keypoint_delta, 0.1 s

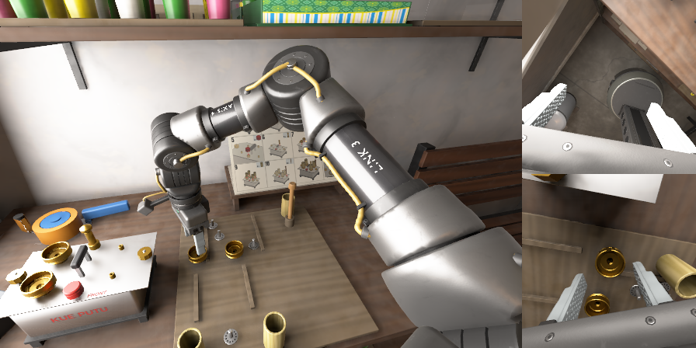R -166 458 429, 0 100 0, -59 0 81, 64. L -502 261 -57, 0 100 0, 76 0 65, 110. Base. Head -34 32. Camera 542, 0 52 85, 100 0 0

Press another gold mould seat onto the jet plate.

R499535501 L500500500 B500500500
